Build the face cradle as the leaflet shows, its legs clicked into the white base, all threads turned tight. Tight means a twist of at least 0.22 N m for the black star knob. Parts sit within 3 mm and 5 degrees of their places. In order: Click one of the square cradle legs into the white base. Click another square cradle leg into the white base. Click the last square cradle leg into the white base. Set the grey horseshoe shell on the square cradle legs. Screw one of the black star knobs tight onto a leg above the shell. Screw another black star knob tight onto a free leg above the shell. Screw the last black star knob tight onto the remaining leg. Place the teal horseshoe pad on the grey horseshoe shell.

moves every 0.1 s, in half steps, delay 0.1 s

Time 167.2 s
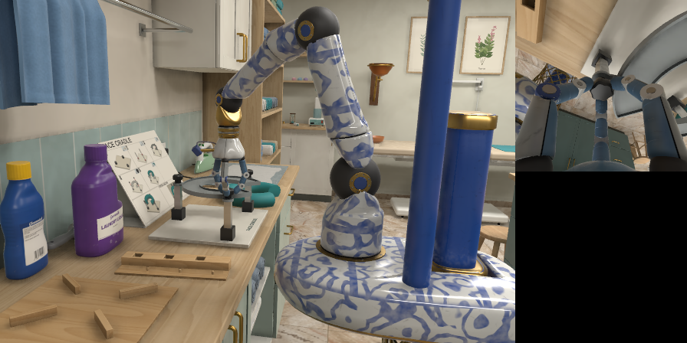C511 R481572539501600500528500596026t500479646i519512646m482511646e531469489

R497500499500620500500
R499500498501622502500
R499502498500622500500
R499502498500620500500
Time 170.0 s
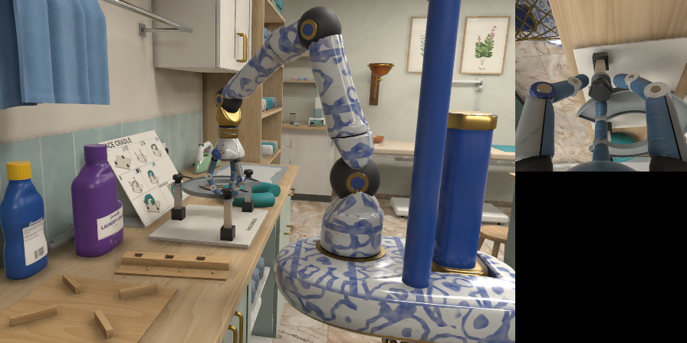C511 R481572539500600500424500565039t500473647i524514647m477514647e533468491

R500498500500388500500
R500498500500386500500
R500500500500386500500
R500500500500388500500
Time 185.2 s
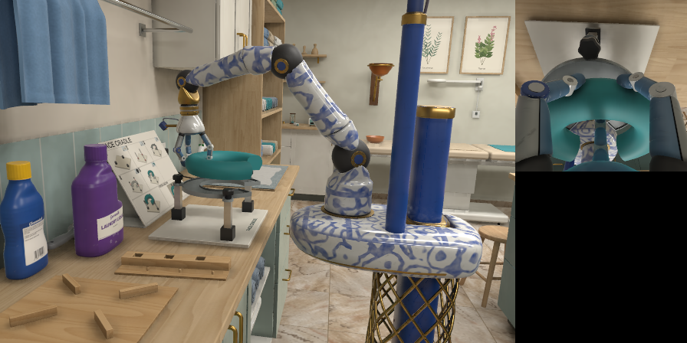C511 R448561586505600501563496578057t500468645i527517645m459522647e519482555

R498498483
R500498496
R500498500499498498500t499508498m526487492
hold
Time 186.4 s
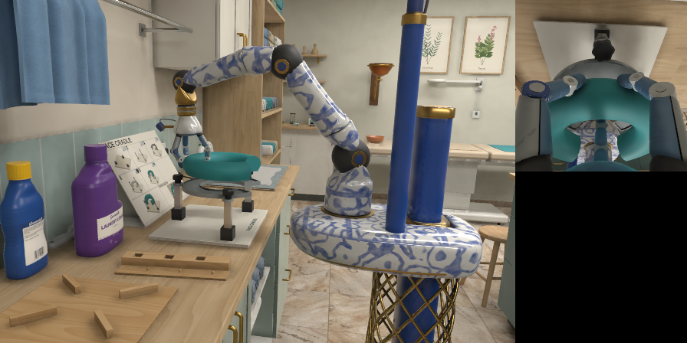C511 R447561581505600501562497578057t500468645i527517646m460523647e519482553

R496530502502502495500
R498536501
R498534501
R500528500
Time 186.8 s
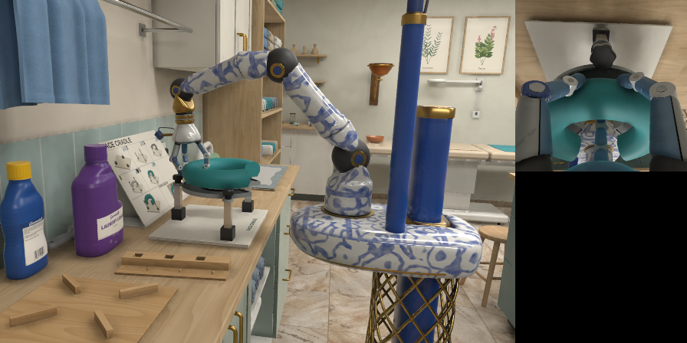C511 R446568581507600501563494578057t500468645i527517645m460523647e516485552

R500522500
R500516500
R501508502
hold
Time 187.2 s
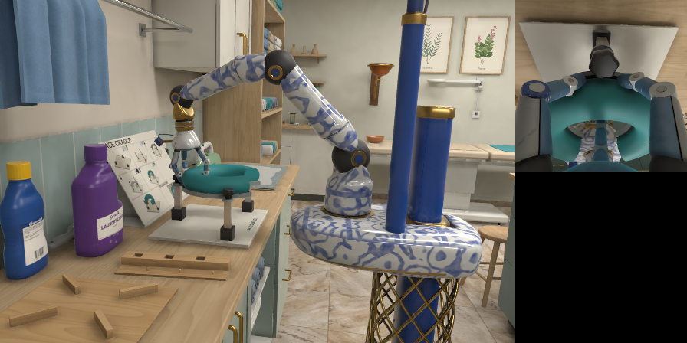C511 R446573581507600501563494578057t500468645i527517645m460523647e514486552

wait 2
Rt500503499i494500499m513493497
Rt500501500i500500501m501500500
R502500499500498500500t500499500i501501500m499500500
R502500499t500498500i501501500m499501500
R500500500500496500500t500497500i502502500m499501500
Rt500497500i502502500m499501500
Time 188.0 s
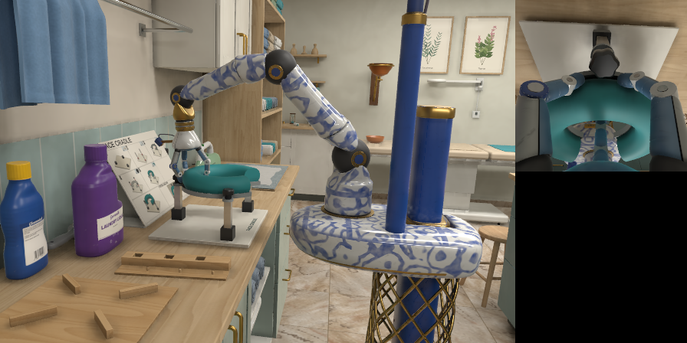C511 R446573581507600501562495578061t500467645i528517645m457524647e515486552

R500500500500496500500t500488501i511506501m494504500
R500496500t500486501i513507501m491506500
R501486502i511505501m494504500
R501470502499500503500i506503500m499501499
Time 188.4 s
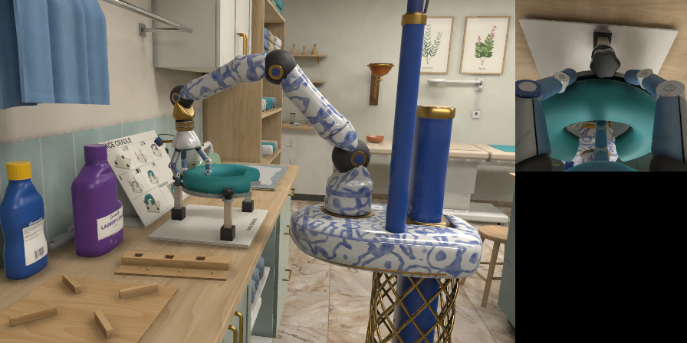C511 R446572581507600501560495580083t500454646i539523646m450529647e515486552

R503446501500502504500i503501500m503498499
R502424499499504507500m504498500
R502416499499504507500t500499500m504498500
R503418501498504505500i501500500m504498500
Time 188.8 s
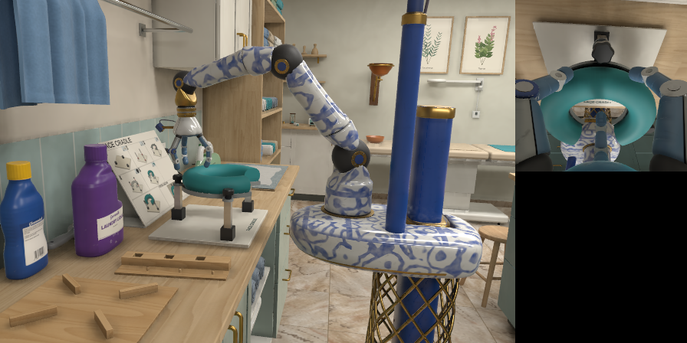C511 R446562581504600501561497579086t500451646i542525647m452528646e519482553

R503438501497502504500m504498500
R500458500499502503500
R498480501
hold
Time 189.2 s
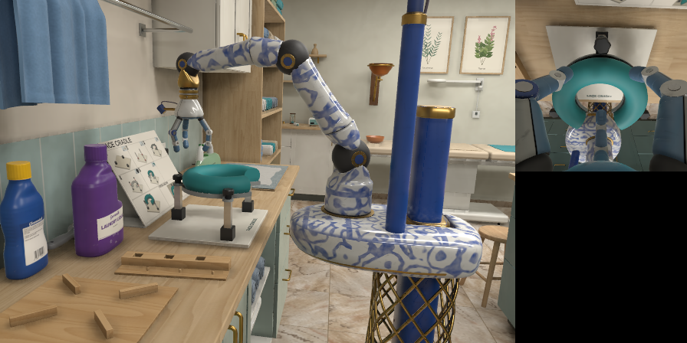C511 R446548581500600500563500578084t500450646i543525646m456525647e523479554

hold
hold
hold
hold
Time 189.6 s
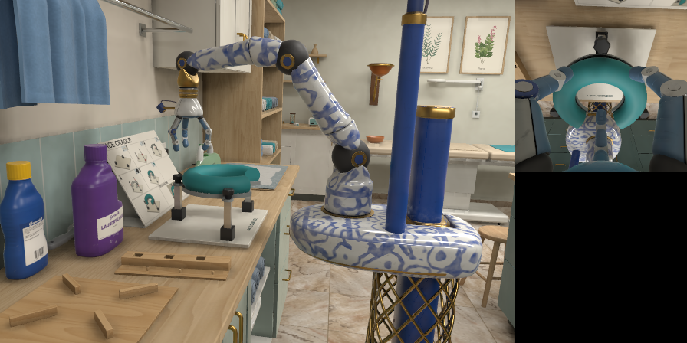C511 R446548581500600500563500578084t500450646i543525646m457525647e523479554

hold
hold
hold
hold
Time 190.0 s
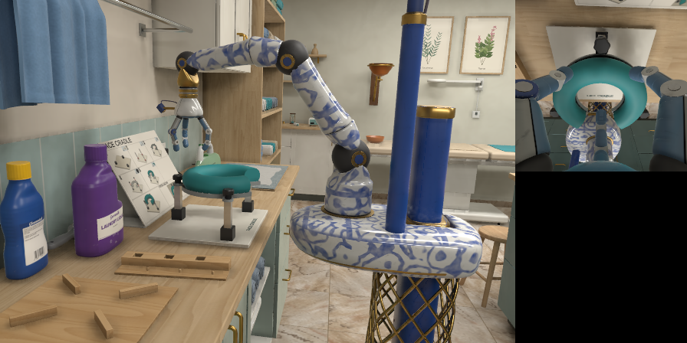C511 R446548581500600500563500578084t500450646i543525646m457525647e523479554

done
